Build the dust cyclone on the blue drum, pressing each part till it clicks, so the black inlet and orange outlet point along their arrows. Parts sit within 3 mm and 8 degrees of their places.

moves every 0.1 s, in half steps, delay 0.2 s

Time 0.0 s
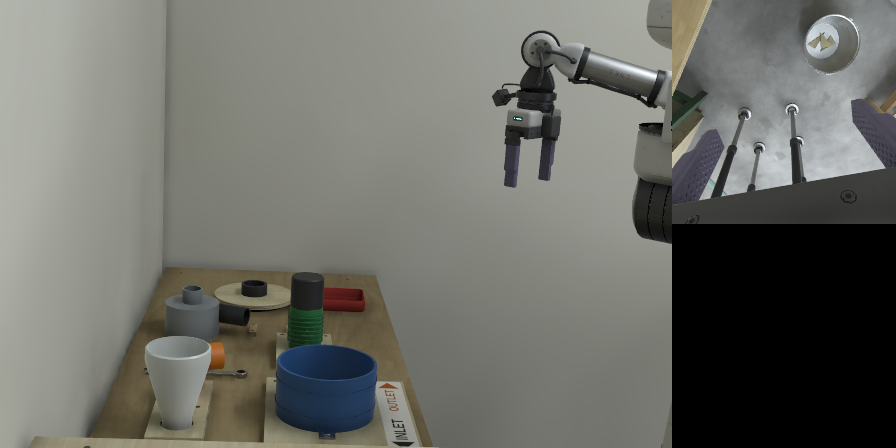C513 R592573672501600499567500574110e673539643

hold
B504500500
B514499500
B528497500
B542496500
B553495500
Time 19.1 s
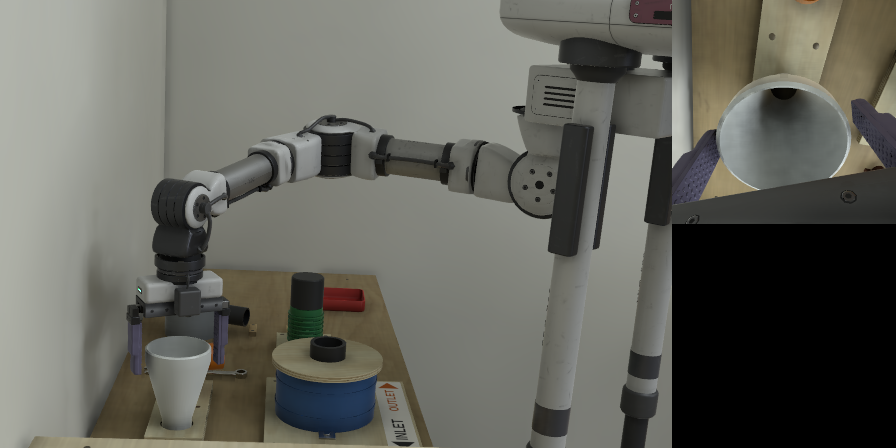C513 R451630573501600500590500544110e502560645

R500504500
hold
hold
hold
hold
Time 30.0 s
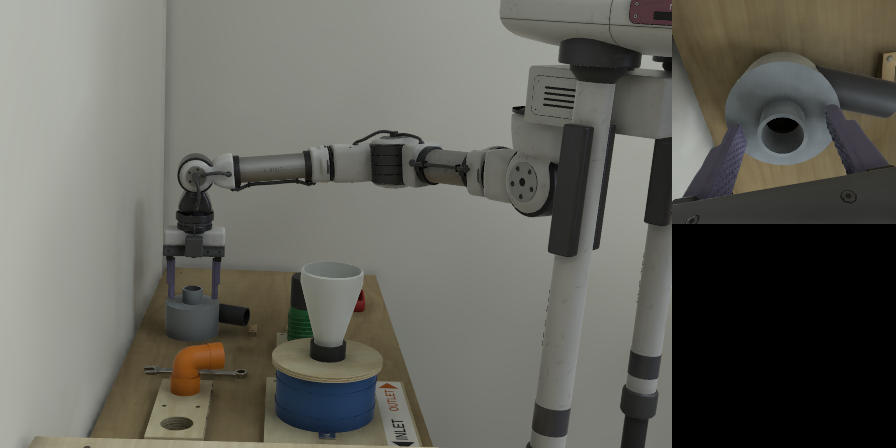C513 R443638682500600500599500510068e532569684

R500500500500500500500
R498500499500500500460
R500500500500500500461
hold
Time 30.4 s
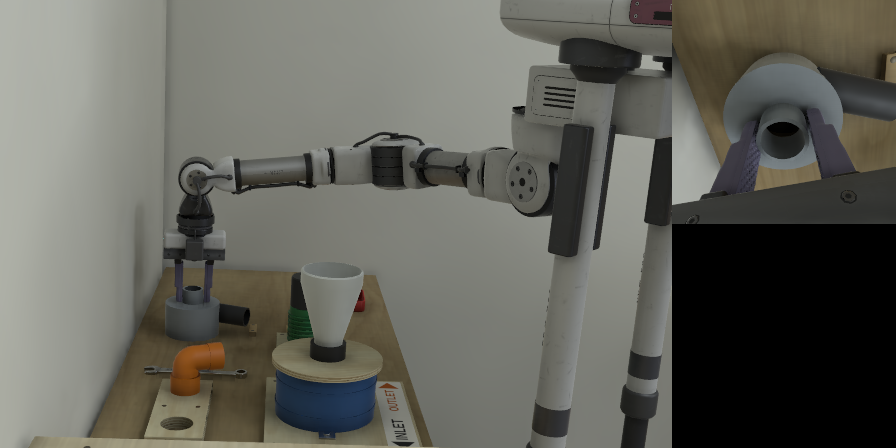C513 R443638682500600499599501510037e532569684

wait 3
R500486500
R500468500
R501446498
R504430495500502500500
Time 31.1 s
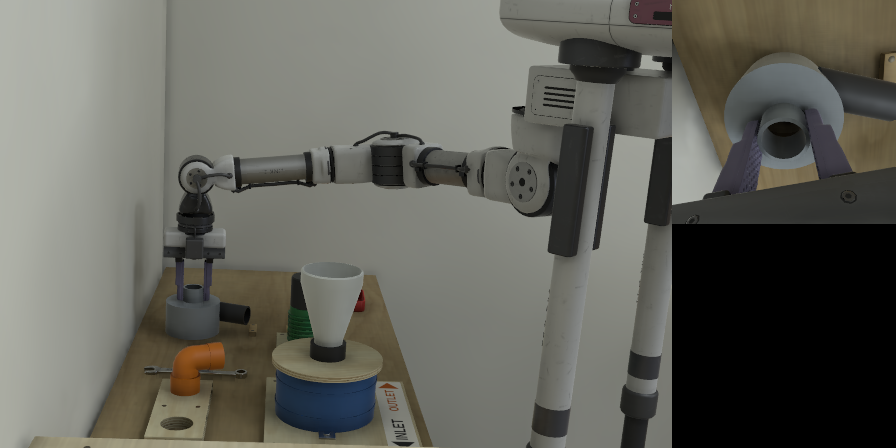C513 R443635682499600499599501510037e532568684

R507416490500510500500
R514408481500516500500
R522406471500522500500
R526408462501526498500
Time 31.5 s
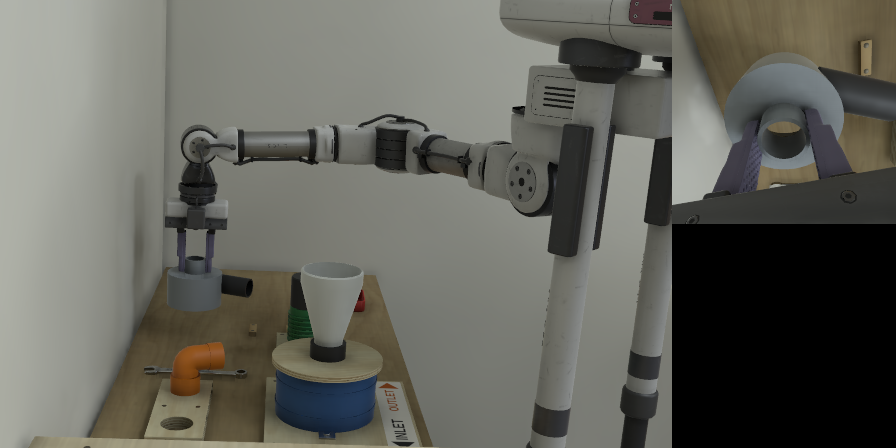C513 R444618680499600500600501504037e535559686

R534414452501526498500e522460509
R541422443498526499500
R546430439498526499500
R548436433500526500500
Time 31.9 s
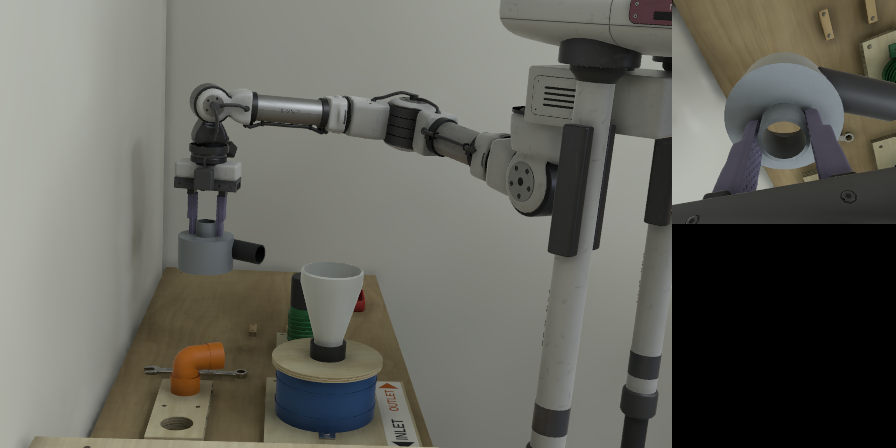C513 R452600670499600500599501485037e539550688

R552444428500526500500
R555452425498526499500
R555458423498526499500
R556462421498526499500
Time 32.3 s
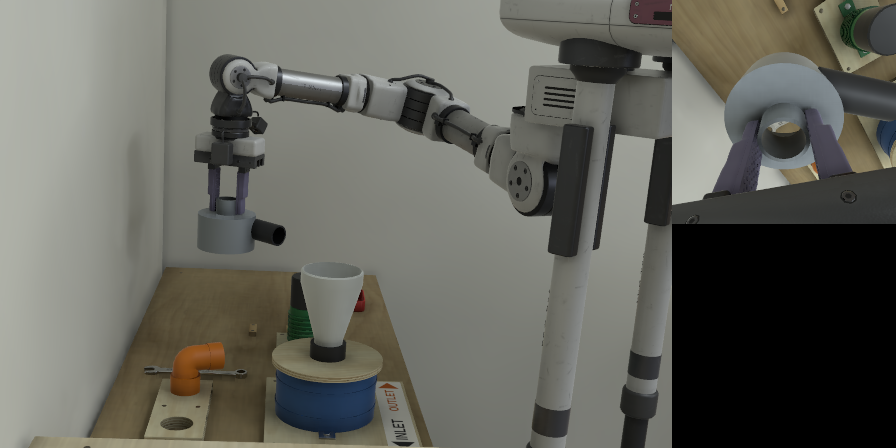C513 R462588655499600500594501466037e544542690

R557466417499526497500
R560470416501528498500
R560474416500528500500
R560478416498526499500
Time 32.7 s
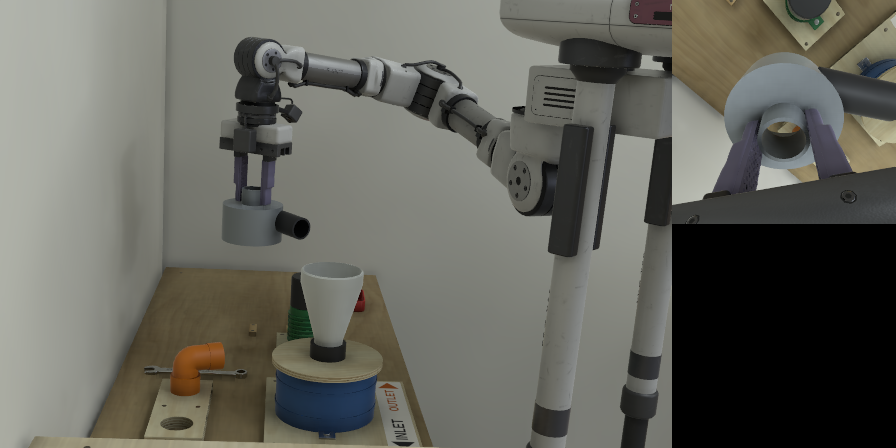C513 R476580635500600501584501446037e547535689

R560482416498526499500
R560486414498526499500
R562488415498526499500e487474481
R560492414498526499500e472496483
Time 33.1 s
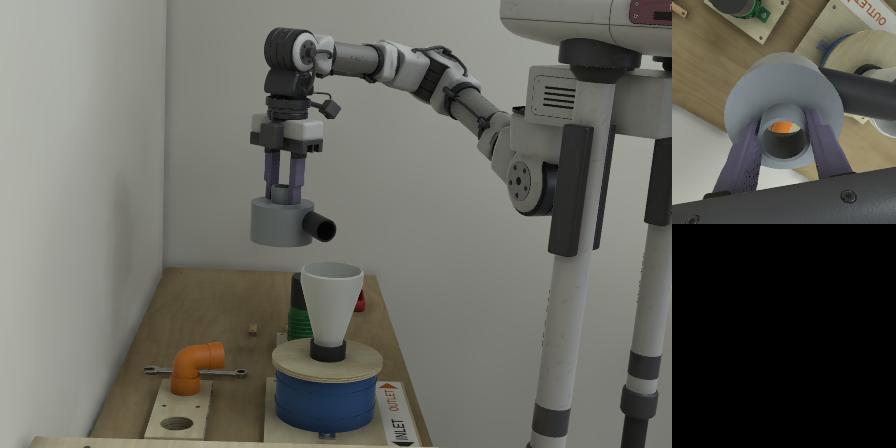C513 R487576620500600501574501432037e547528686

R557494417498526499500e467496479
R556498421498526499500e462498476
R548500433500526500500e460502475
R540502445500526500500e468496475
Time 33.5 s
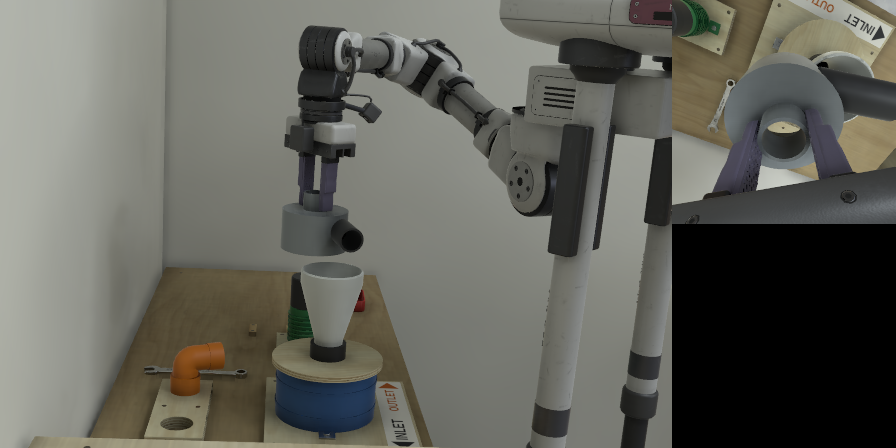C513 R500575602500600501559501419037e540526681

R529504461498520499500e479494481
R518506474498514499500e483502488
R509504486500508500500e487506494
Re495502496
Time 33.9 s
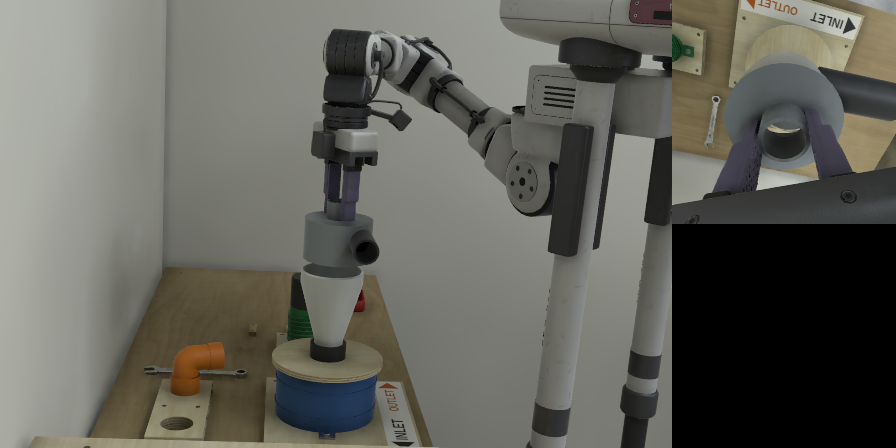C513 R507576593500600501546501411037e535526677

R500498500500500500500
hold
R498500499
R488504498
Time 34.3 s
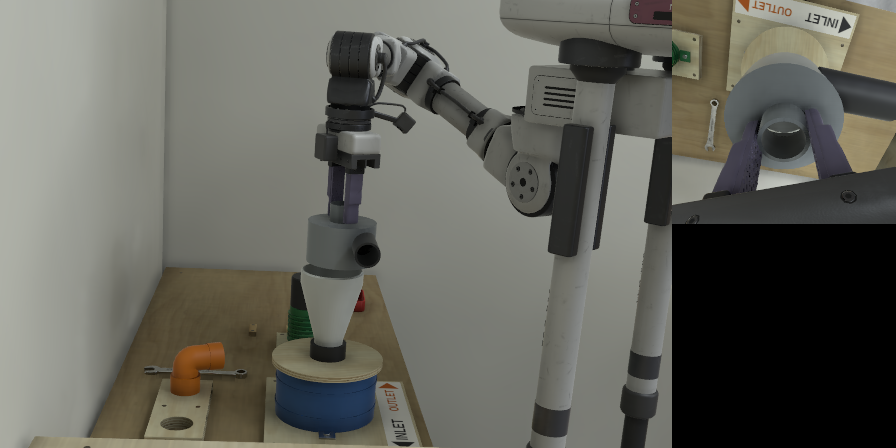C513 R507576592500600501545501411037e534526677

R482508497498500499500
R487510496
R494512498
R500516500
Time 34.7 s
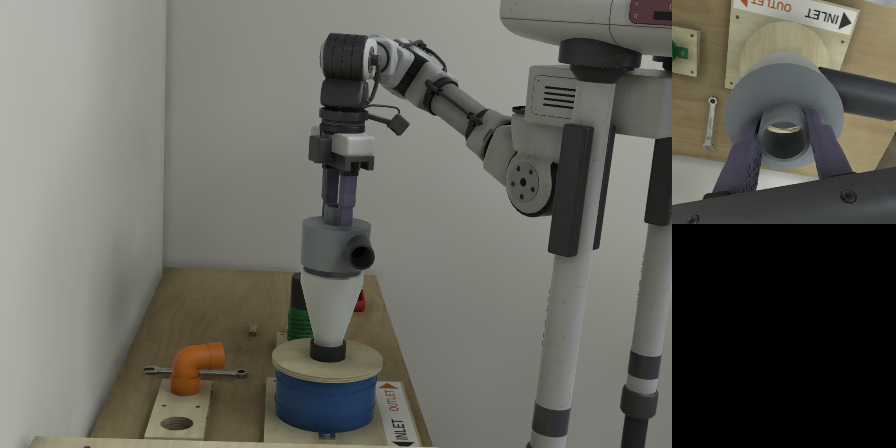C513 R504578592500600500545500411037e533527676

R502520501
R500524500
R500526500
R500524500
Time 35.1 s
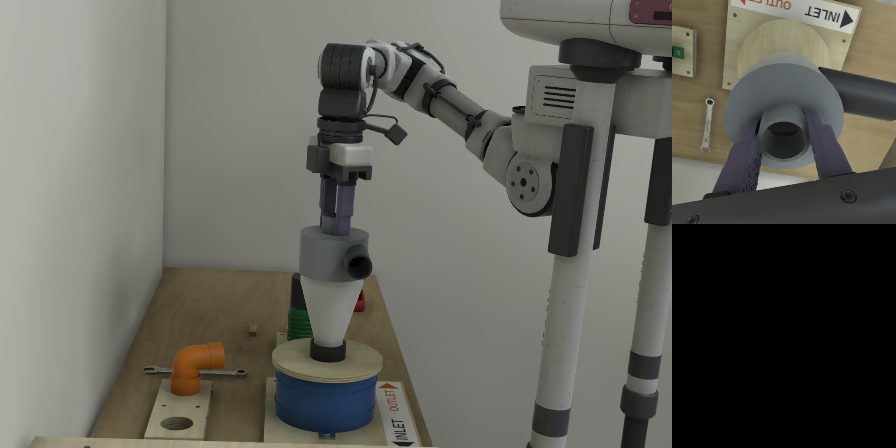C513 R504582592500600501545500411037e532528677

R500528500
R500530500
R500526500
R500516500
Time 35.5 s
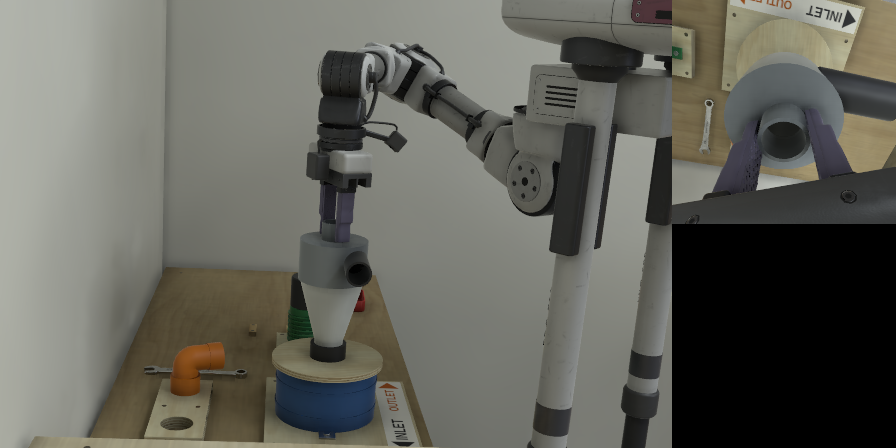C513 R504583592500600501545501411037e532529677

R500506500
R500502500
hold
hold
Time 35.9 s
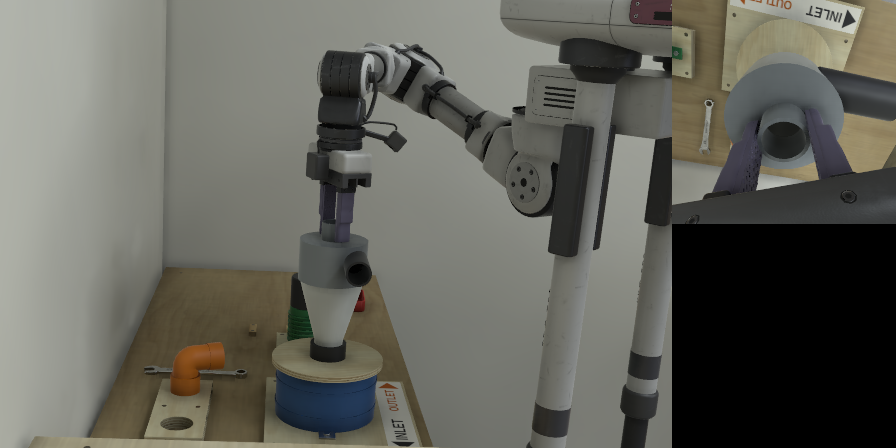C513 R504583592500600501545501411037e532529677

R500504500501500498512
hold
hold
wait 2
R500500500
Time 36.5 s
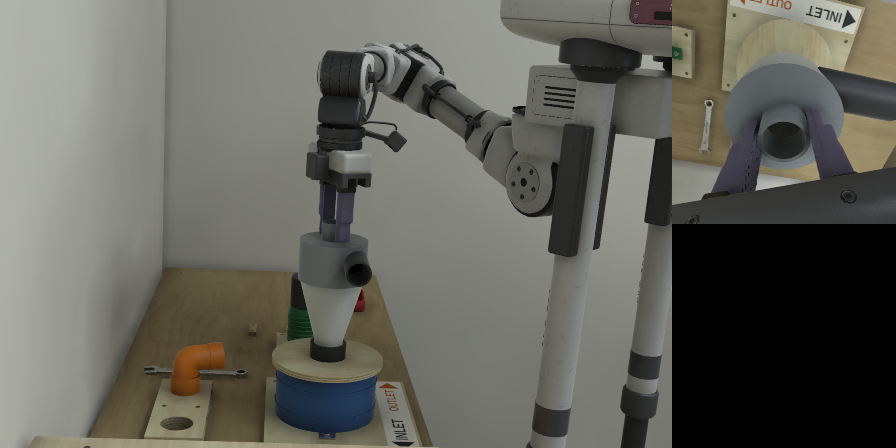C513 R504584592500600501545501411049e532529677

R500490500500500500521
R500474500
R498460499
R496448501500502500500
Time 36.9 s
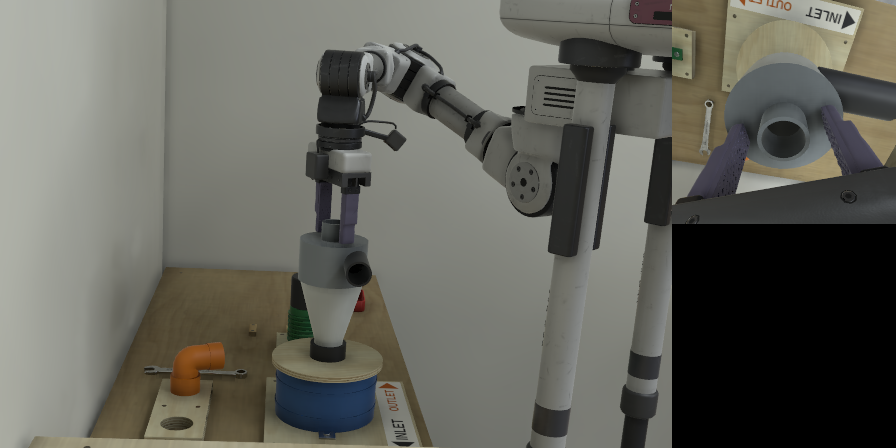C513 R504581592501600501545501411070e533528676

R482452503
R464468508500502500500
R442492511500502500500
R424516514500502500500
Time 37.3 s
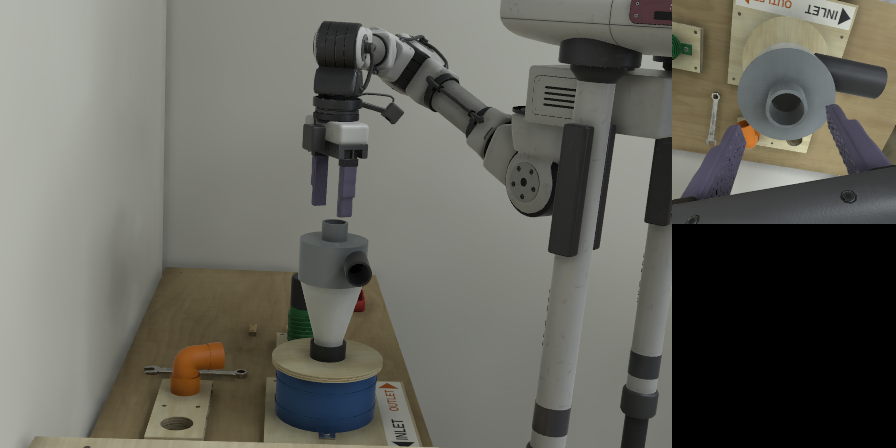C513 R499572593500600501544500410070e533524675

R414536515500502500500
R411550516e466538489
R411560516499502502500
R414568515499504502500
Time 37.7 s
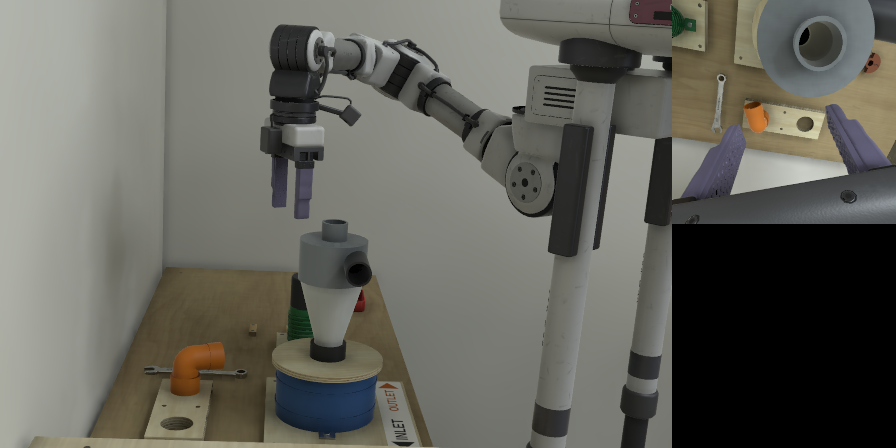C513 R481580596501600500543500410070e527529673

R420574515
R424580514500502500500
R429586514
R436590511499502502500
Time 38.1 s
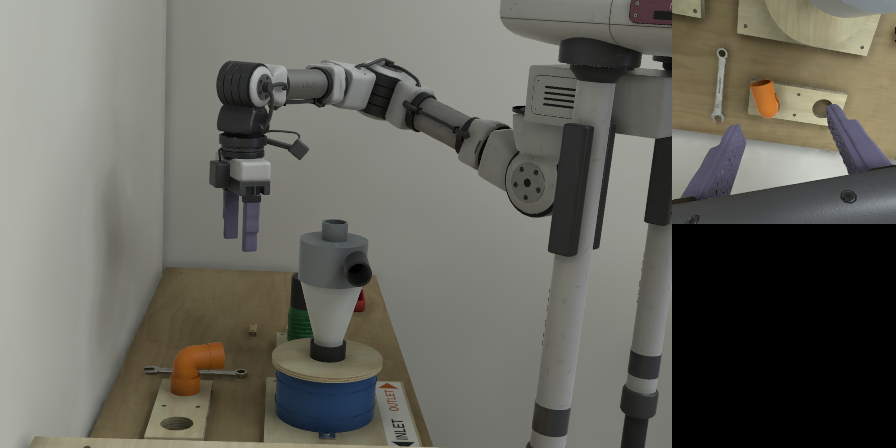C513 R464596600502600500541499409070e520538670

R445592508499504502500
R454594507
R465590506
R478578504499502502500
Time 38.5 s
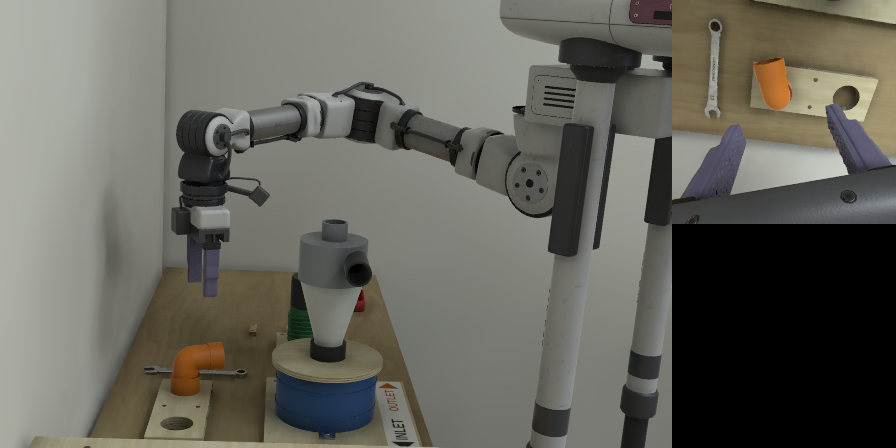C513 R453613602501600500539499408070e515549666

R489562501
R496544501
R497526501502502501500
hold
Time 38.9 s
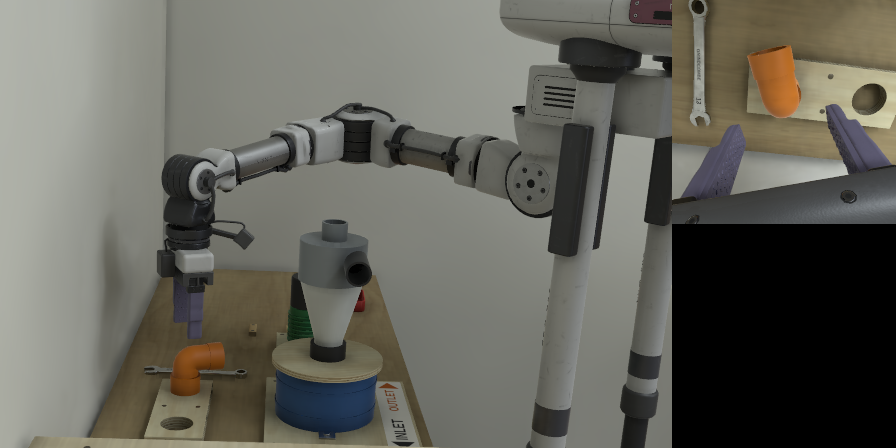C513 R450627603501600500538499407070e513556665

R501502498
hold
R500500500
R500510500
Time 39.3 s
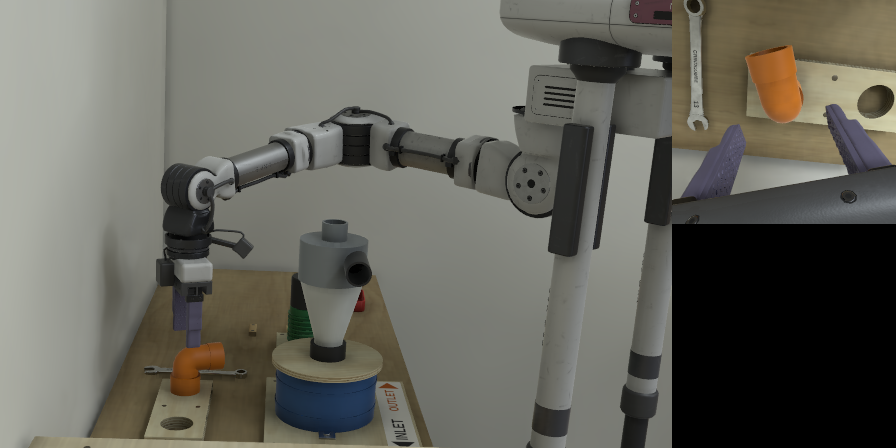C513 R450628602501600500537500407070e512556665

R500530500
R500544500
R500546500
R500542500499500502500
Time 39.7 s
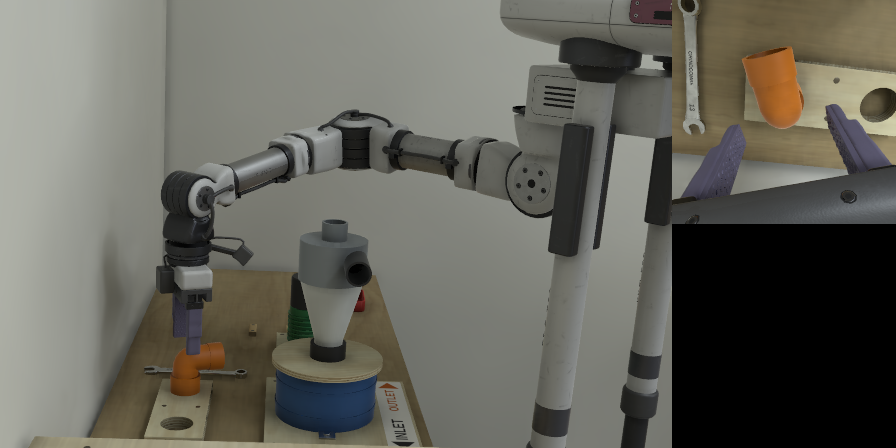C513 R450633603501600500537500407070e512559664

R500538500
R502530501500500500460
R500518500500500500460
R500508500500500500460
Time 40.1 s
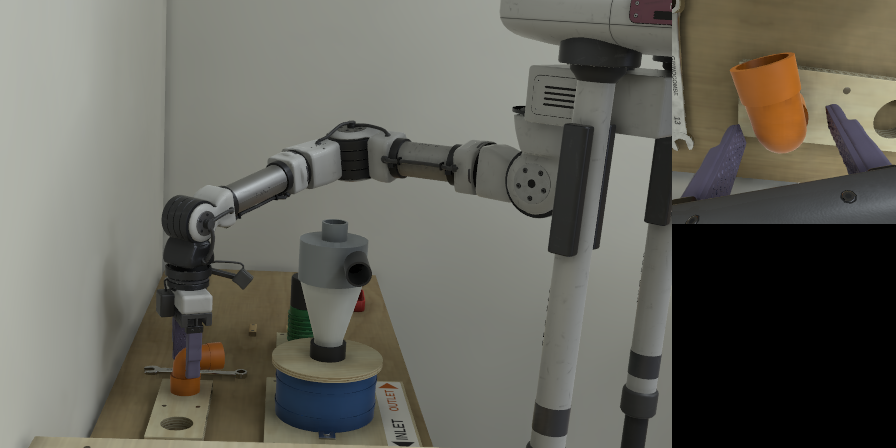C513 R450641603500600500537500407070e512563664

R500502500500500500460
R500500500500500500460
R500500500500500500462
hold
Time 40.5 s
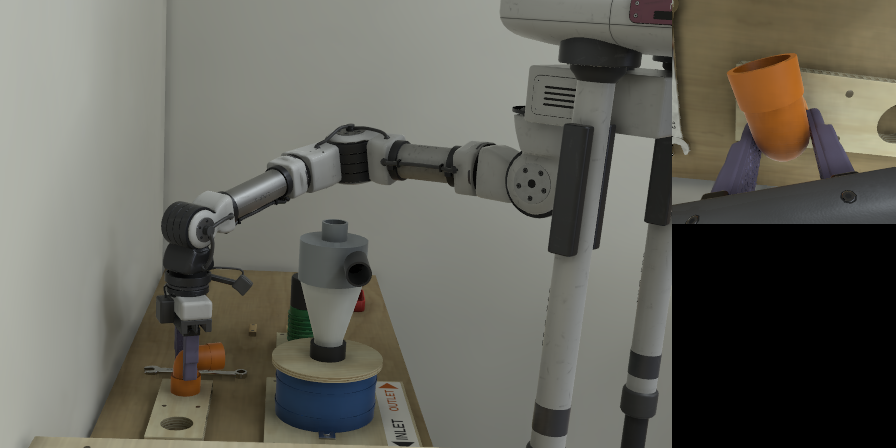C513 R450642602500600500537500407038e512564664

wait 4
R500484500500494500500
R500468500500488500500
R500448500500480500500
R500434500500474500500
R502418501500470500500
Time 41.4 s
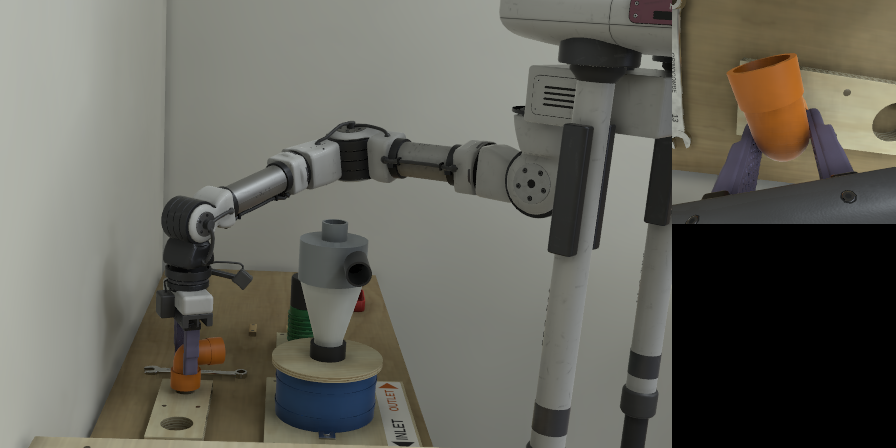C513 R450638603500600500543500410038e512560665

R504406499501470498500e508460507
R511400497501470498500
R518400497501470498500
R526402496500470500500
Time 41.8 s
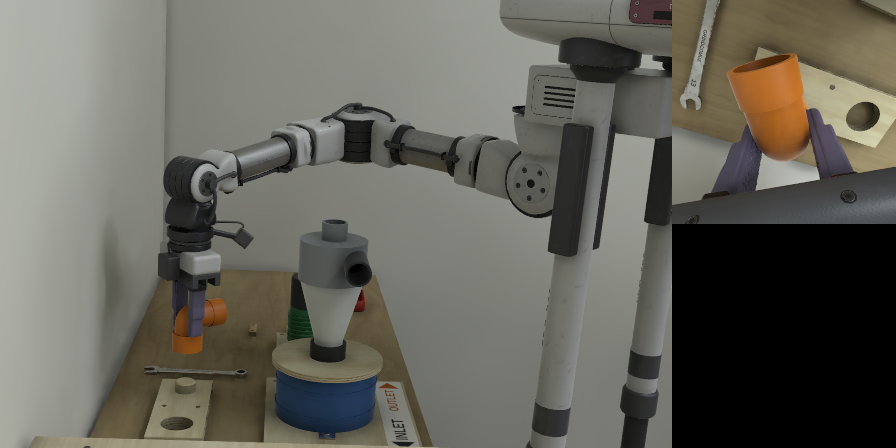C513 R451619602500600500561500421038e514552666

R536404492500470500500
R545408491501472498500
R552412489501472498500
R558418489501470498500
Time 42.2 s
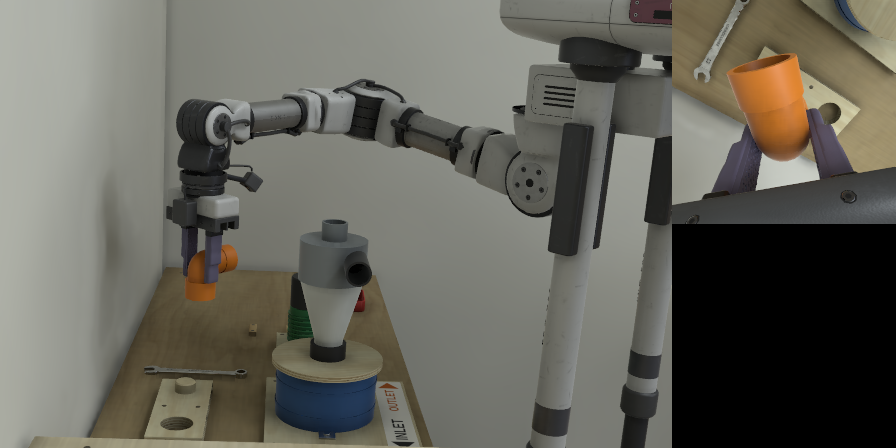C513 R459596601500600500579500439038e518541668

R564422489501470498500
R571428486499470497500
R576432486499472497500
R580438485501472498500
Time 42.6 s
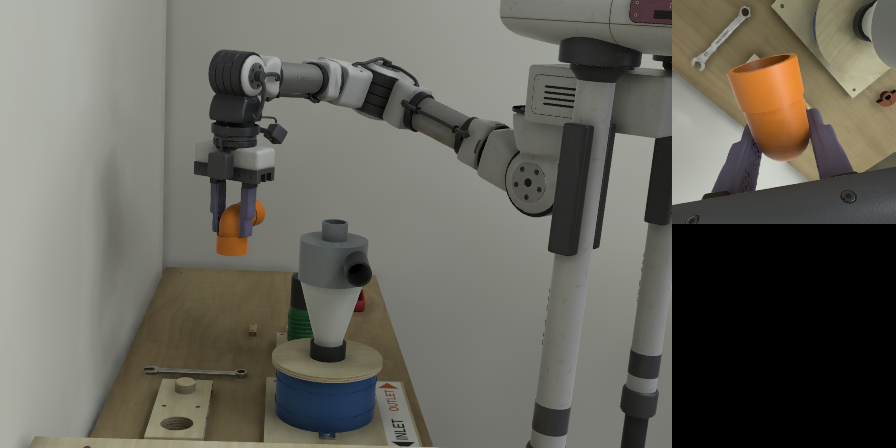C513 R472579598501600501591499458038e523533670

R584444484501470498500
R585454482500470500500
R583464484498472499500e514496509
R576480486499472497500
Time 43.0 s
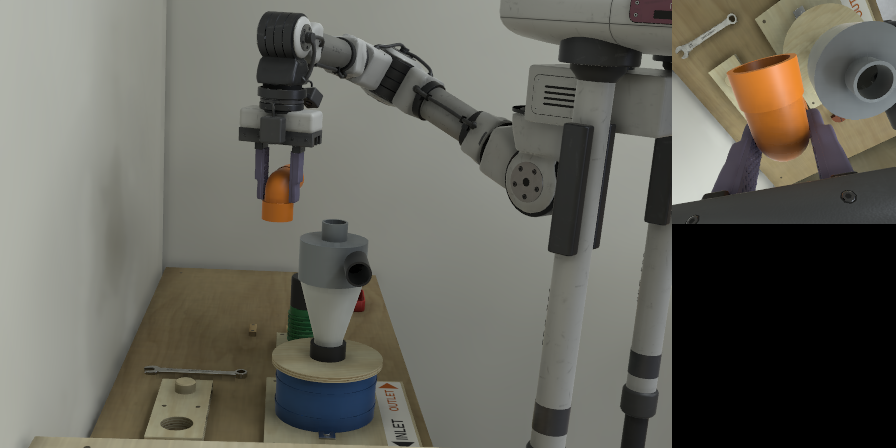C513 R490567594501600501598500479038e528528673

R562494488501472498500
R540508492501476498500
R523516494499484497500
R509514497499492497500
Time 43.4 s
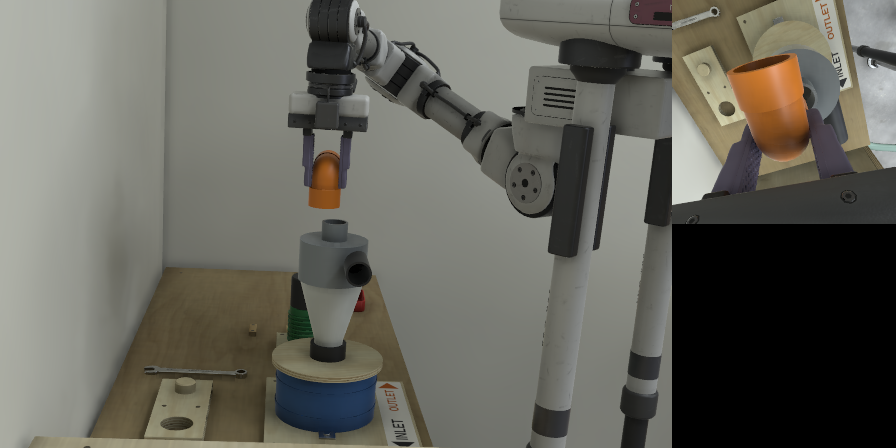C513 R503565592501600501600499497038e529529674

hold
hold
hold
R497508501
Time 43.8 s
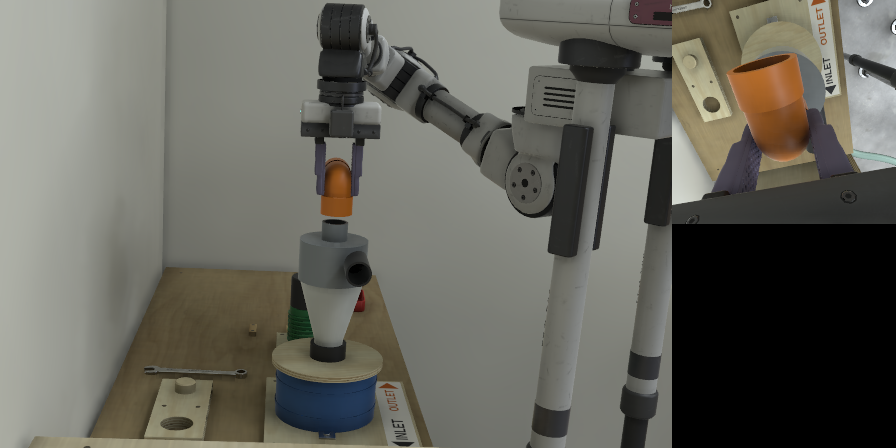C513 R504567591502600501600498502038e529530674

R497516503501500503500
R499522502
R500524500
R500524500
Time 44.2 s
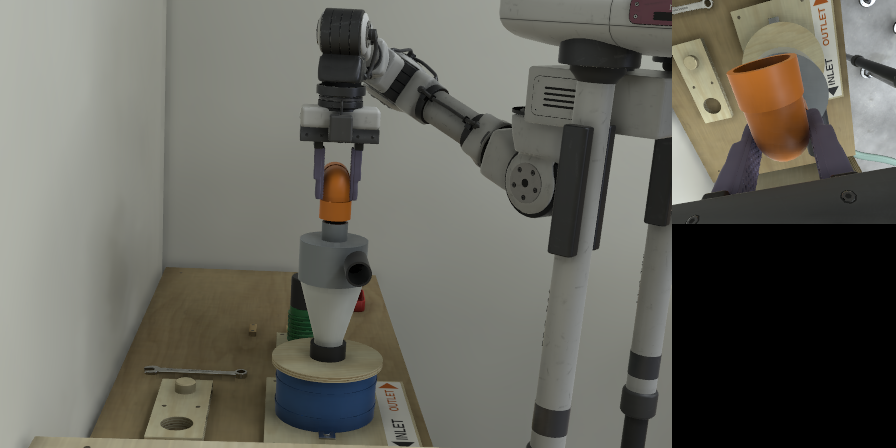C513 R504570592501600501600499502038e529531675

R500524500
R500524500
R500522500
R500514500
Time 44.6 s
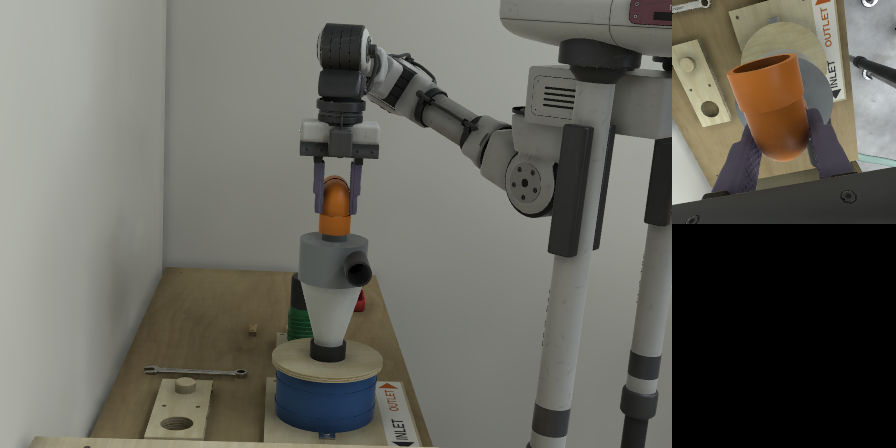C513 R504576592501600502600499502038e528534676

hold
hold
R500512500
R500518500
R500524500
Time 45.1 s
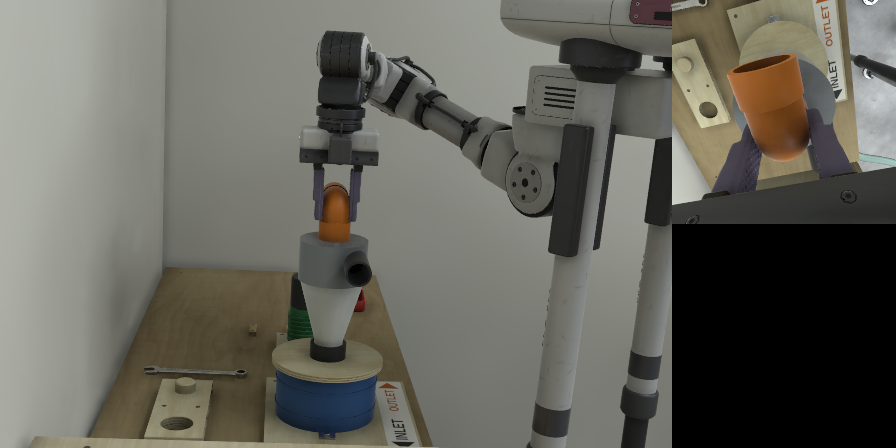C513 R504576592501600501600499502038e528535676

R500530500
hold
R498526499
R498516499
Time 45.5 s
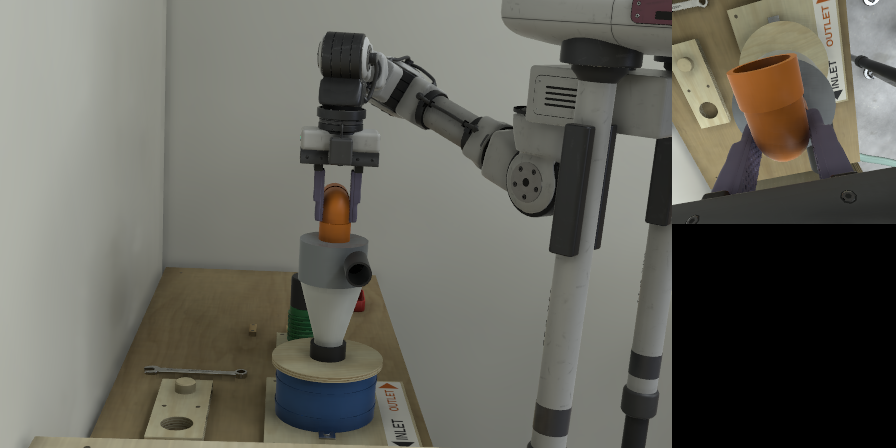C513 R504577592501600501600499502038e528535676

R498506499500500500500
R499502502
hold
R500502500
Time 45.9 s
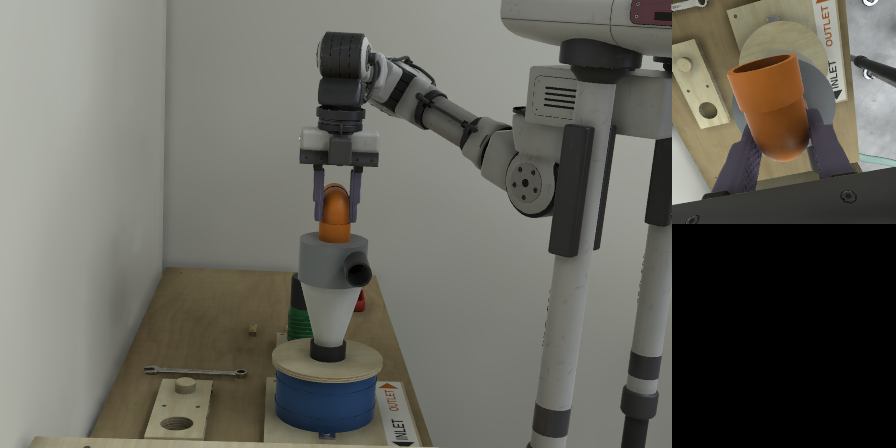C513 R504577592501600501600499502038e528535676

hold
R498502499500500500524
hold
hold
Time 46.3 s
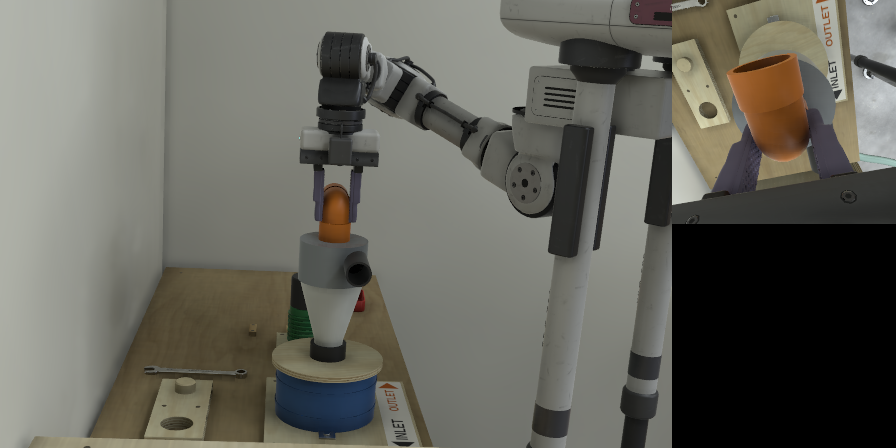C513 R504577592501600501600499502038e528535676

hold
hold
hold
R502502501
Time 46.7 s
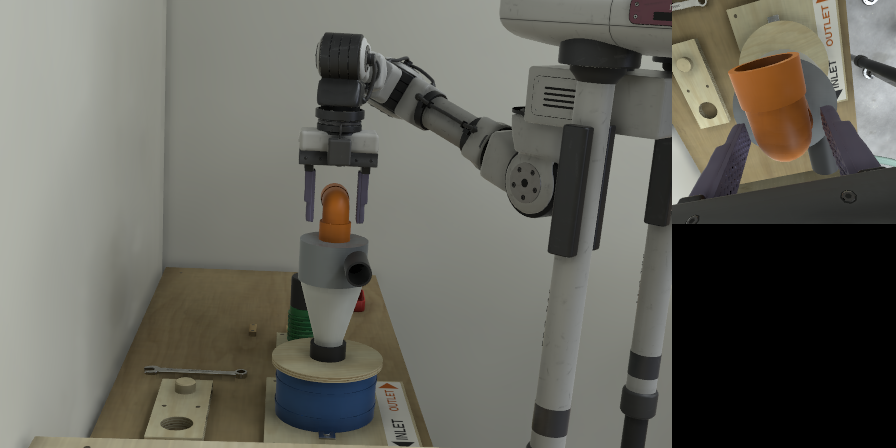C513 R504577592501600501600499502062e528535676

R502512501
R502522501
R502526501
R500526500
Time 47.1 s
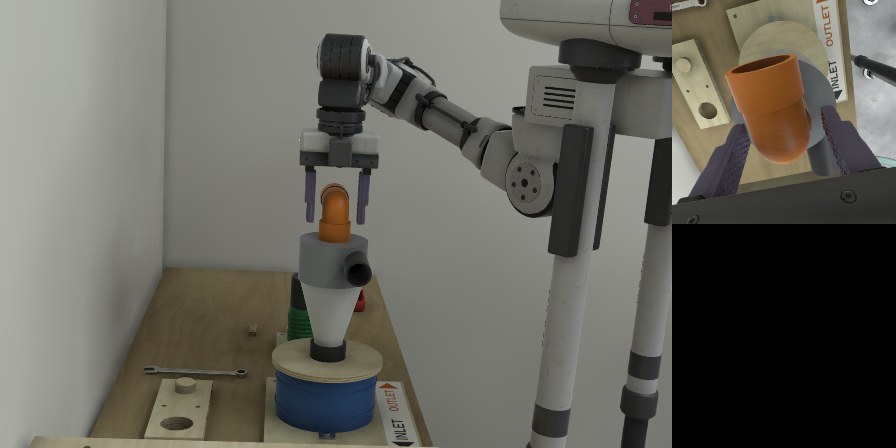C513 R504579592501600501600499502062e528536677

R500526500
R500524500
R500520500
R500526500
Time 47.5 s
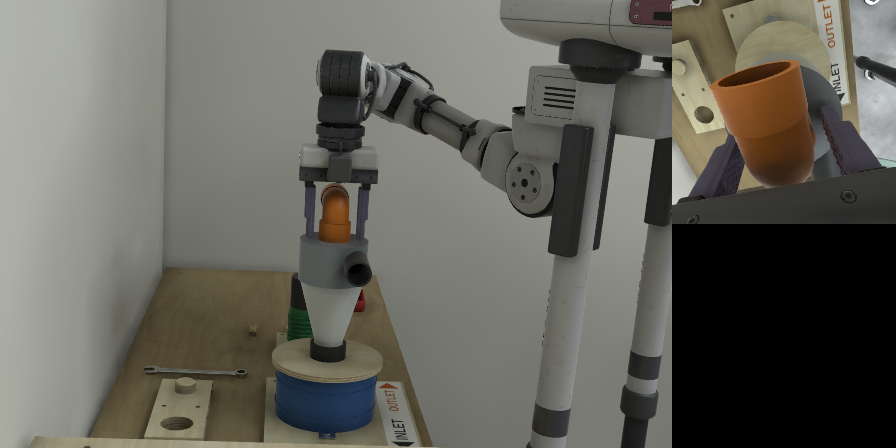C513 R504584592501600501600499502062e528538677

R500528500
R500526500
R500514500
R500504500
R500502500
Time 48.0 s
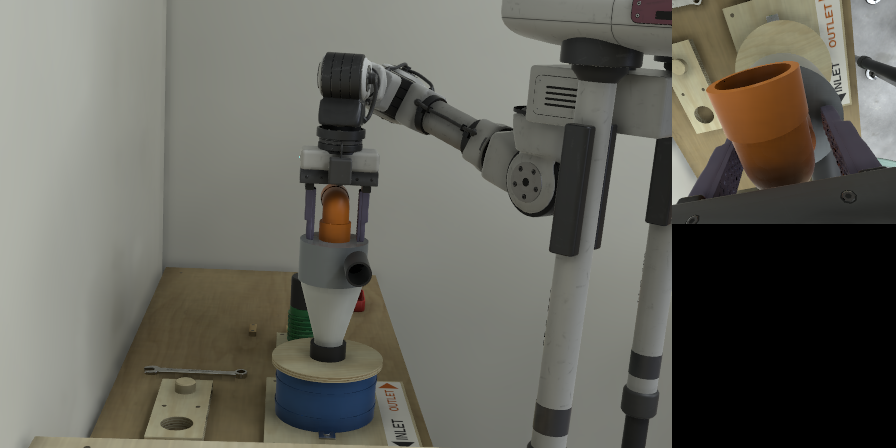C513 R504584592501600501600499502062e528538677

hold
hold
R500486500500500500540
R500468500500500500540
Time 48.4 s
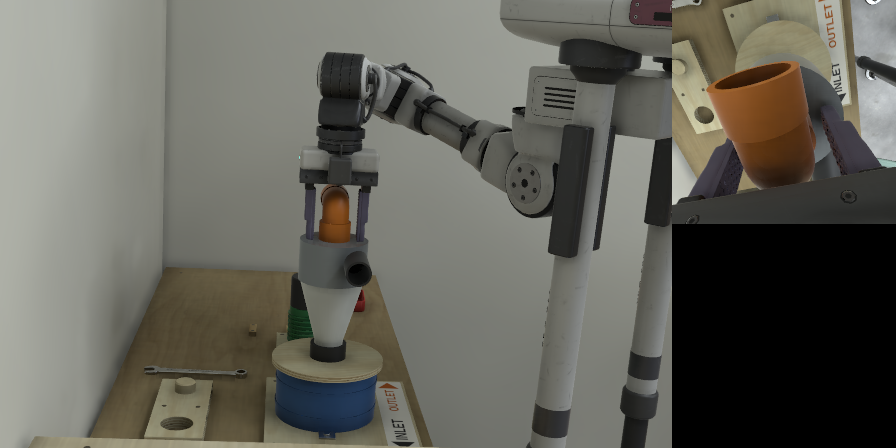C513 R504584592501600501600499502062e528538677

R500448500500500500540
R500438500501500498540
R500434500501500498528
R502434501
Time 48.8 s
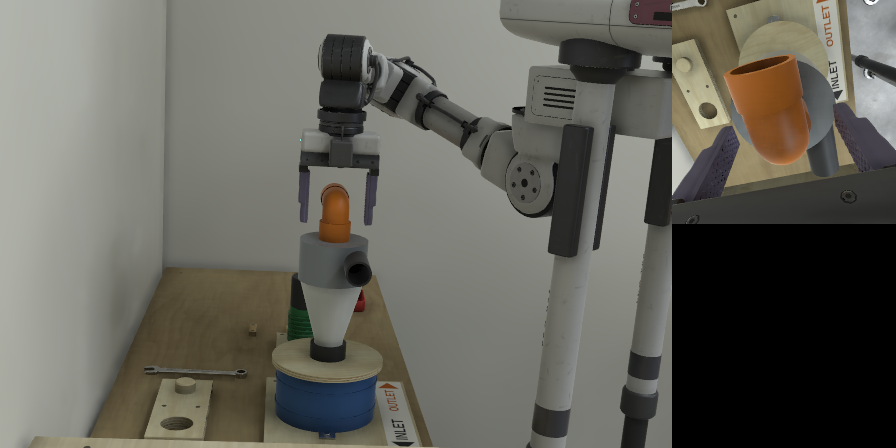C513 R504572592501600501600499502103e529533676

R506432500
R510434501
R515446500
R518460502
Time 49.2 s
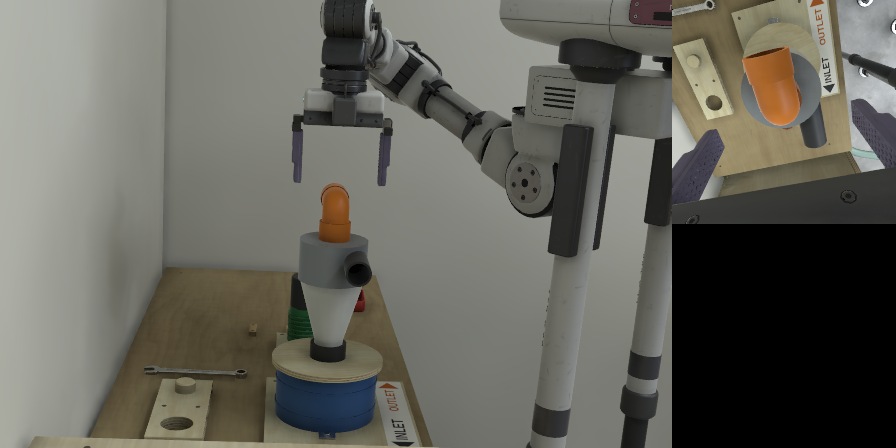C513 R506558592501600501600499502110e530526674

R520474502
R516484501e502496501
R510494501
hold
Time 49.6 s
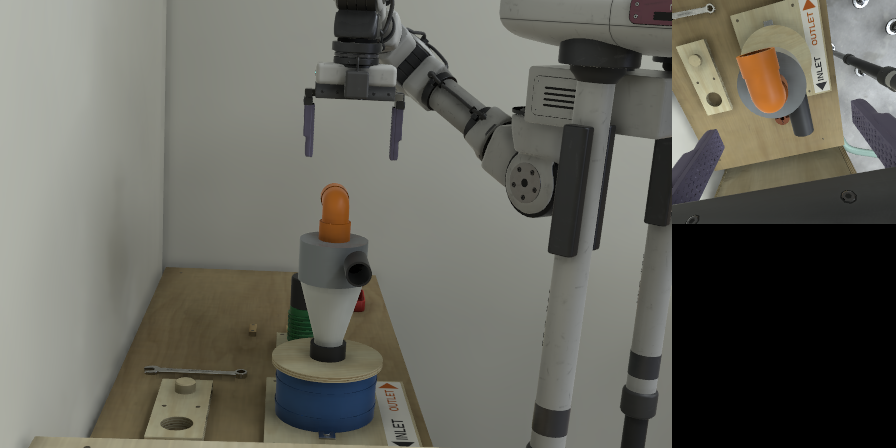C513 R510553592501600501600499502110e532523674

hold
hold
hold
hold
